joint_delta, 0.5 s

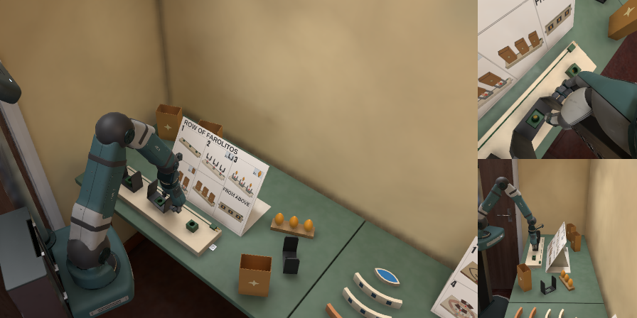R joints -34 28 124 28 102, 384 258 104, -22 56 -80, 30 -74 -60, 34, tips 15 23 124, 23 72 125, 6 72 125. Torso joints 688. Base. Camera 42 -846 1451, 35 61 -70, 88 -48 2

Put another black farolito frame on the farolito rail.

R511486503511489477t500512500i500487500m500486500 B500500500
